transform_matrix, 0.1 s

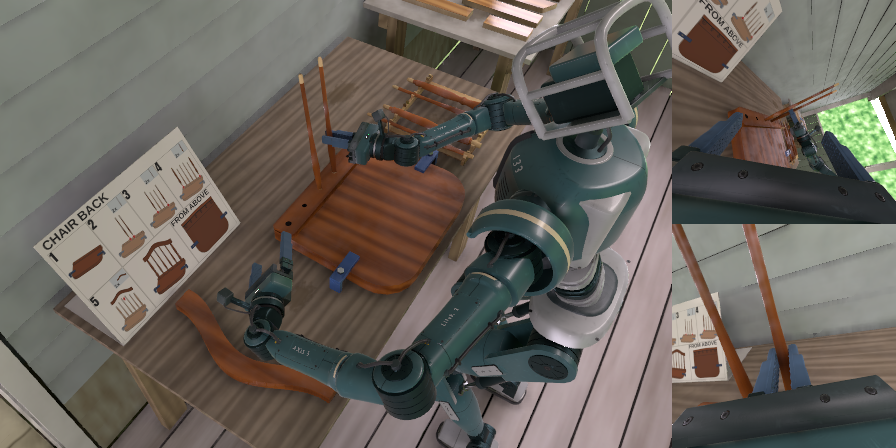R 609 -33 904, 97 20 -11, 20 -98 -2, 14. L 491 371 946, 55 -83 -8, -44 -37 82, 110. Base. Camera -8 919 1951, 33 -53 -78, -84 -54 1
right matrix: 0.112 0.198 0.974 0.609 0.000 -0.980 0.200 -0.033 0.994 -0.022 -0.109 0.904; gripper: 0.014
left matrix: 0.712 -0.436 0.551 0.491 0.418 -0.368 -0.831 0.371 0.565 0.822 -0.079 0.946; gripper: 0.110
base: 0.000 0.000 0.000

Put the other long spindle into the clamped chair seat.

right matrix: 0.111 0.198 0.974 0.608 0.002 -0.980 0.199 -0.032 0.994 -0.020 -0.109 0.900; gripper: 0.000
left matrix: 0.712 -0.436 0.551 0.490 0.418 -0.368 -0.831 0.371 0.565 0.821 -0.079 0.946
